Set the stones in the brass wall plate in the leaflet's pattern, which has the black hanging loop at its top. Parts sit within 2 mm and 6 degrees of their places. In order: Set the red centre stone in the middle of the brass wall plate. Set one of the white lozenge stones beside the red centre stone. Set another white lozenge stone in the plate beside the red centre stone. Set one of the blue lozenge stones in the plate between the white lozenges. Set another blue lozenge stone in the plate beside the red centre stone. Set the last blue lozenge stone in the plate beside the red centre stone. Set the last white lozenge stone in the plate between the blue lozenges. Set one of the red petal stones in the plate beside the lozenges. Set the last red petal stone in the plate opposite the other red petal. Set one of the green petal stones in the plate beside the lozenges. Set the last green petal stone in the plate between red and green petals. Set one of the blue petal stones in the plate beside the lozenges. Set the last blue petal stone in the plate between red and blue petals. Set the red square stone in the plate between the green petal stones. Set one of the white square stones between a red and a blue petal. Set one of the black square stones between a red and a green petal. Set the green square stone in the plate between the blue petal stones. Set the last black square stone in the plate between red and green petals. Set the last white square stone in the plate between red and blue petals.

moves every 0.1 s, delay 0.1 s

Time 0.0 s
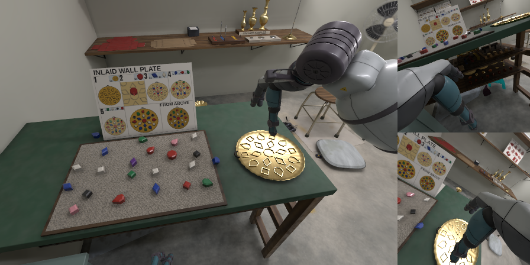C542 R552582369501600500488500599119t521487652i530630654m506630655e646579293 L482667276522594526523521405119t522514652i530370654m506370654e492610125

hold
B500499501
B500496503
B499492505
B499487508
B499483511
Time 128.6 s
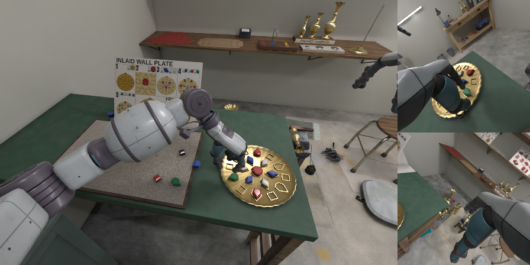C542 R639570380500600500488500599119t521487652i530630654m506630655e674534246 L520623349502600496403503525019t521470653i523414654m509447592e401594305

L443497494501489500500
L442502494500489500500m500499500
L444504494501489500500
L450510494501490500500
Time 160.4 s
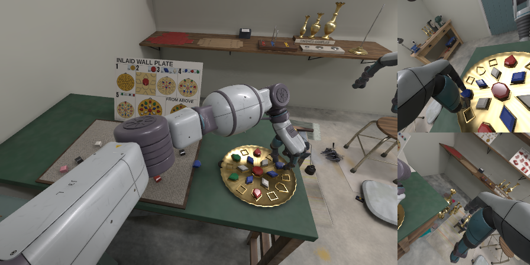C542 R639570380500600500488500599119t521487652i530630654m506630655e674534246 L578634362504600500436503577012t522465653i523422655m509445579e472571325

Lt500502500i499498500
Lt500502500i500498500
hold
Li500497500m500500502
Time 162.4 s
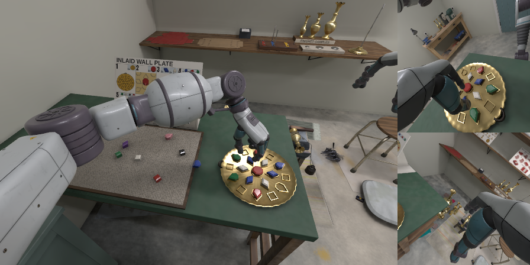C542 R639570380500600500488500599119t521487652i530630654m506630655e674534246 L539622362503600500420502560020t522470653i522414655m509446593e424566325

L449500501498492500500e451501486
L449501501499492500500e452501483
L449502502499491500500e453500481
L450505501499491500500e456501480
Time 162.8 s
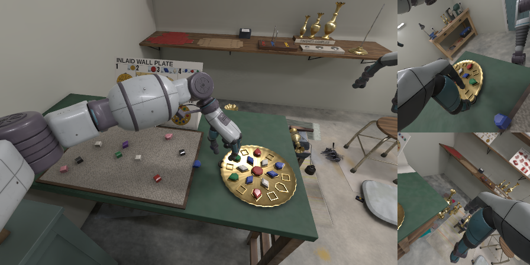C542 R639570380500600500488500599119t521487652i530630654m506630655e674534246 L517622363503600500413503550020t522470653i522414655m509446593e403566318

L456509500499493501500e463503481
L463511500499494501500e471504483
L473512500499496500500e479505487
L482510501499497500500
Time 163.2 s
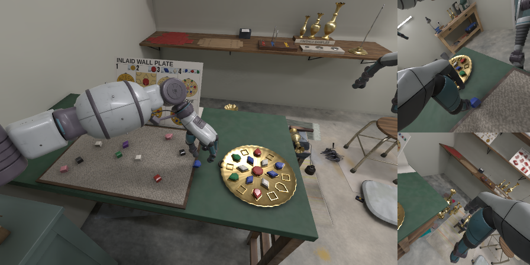C542 R639570380500600500488500599119t521487652i530630654m506630655e674534246 L500627362504600499409504541020t522470653i522414655m509446593e390568310

L490507501
L496503500
hold
L500500500
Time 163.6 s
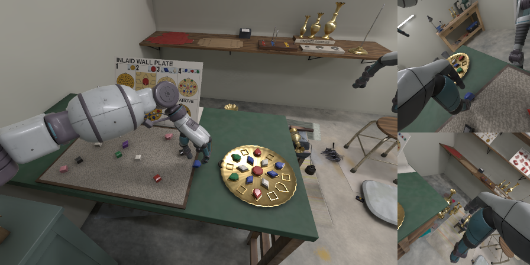C542 R639570380500600500488500599119t521487652i530630654m506630655e674534246 L499628362503600498408504540020t522470653i522414655m509446593e388569309

hold
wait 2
L499504499
L499507499
L499510499
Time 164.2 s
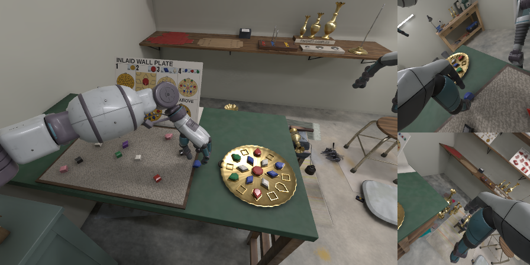C542 R639570380500600500488500599119t521487652i530630654m506630655e674534246 L498629362503600498408504540020t522470653i522414655m509446593e388569309

L499510500
L499509500
L500506500
L504504498
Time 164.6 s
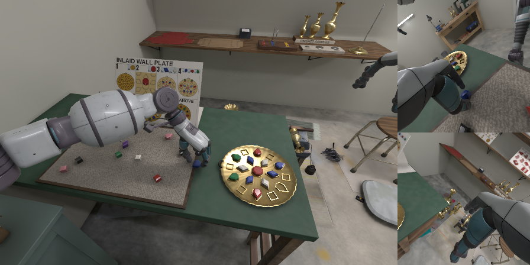C542 R639570380500600500488500599119t521487652i530630654m506630655e674534246 L498633362503600498408504540020t522470653i522414655m509446593e388571308

L508502496
L510501495
L510501495e503498502
L511501496
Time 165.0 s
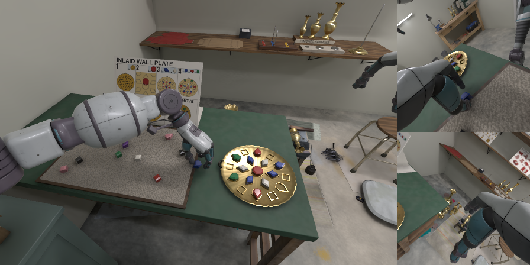C542 R639570380500600500488500599119t521487652i530630654m506630655e674534246 L502633360503600498408503540022t521472653i522414655m509446593e390571309

L511501496t500498500
L510501495t500498500
L510501495
L510500495
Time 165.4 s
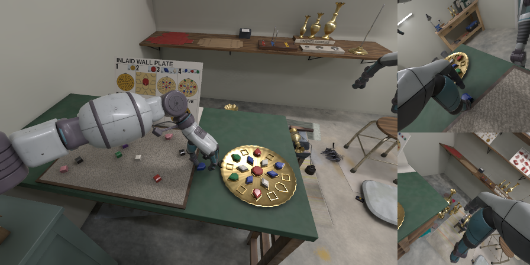C542 R639570380500600500488500599119t521487652i530630654m506630655e674534246 L507634358503600498408503540021t522471653i522414655m509446593e392572310

L509500496
L506500498
Lt500501500i500499500
L498499501t500503500i500498500
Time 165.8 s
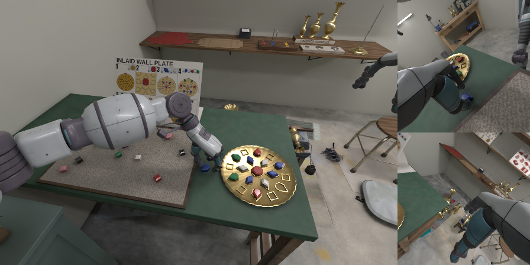C542 R639570380500600500488500599119t521487652i530630654m506630655e674534246 L509634358503600498408503540021t522470653i522413655m509446593e393572311

L496497502
L497493501t500502500
L498490501
L499493501
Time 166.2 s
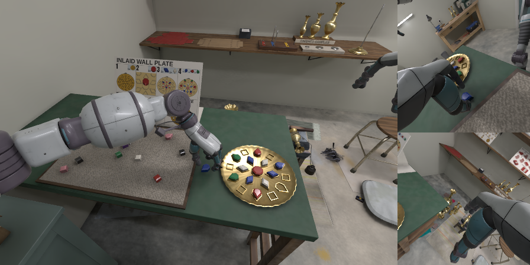C542 R639570380500600500488500599119t521487652i530630654m506630655e674534246 L507631358503600498408504540024t521473653i522412655m509446593e392571311

hold
L500500500
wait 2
L499502500501501500500
L499505501501503499500
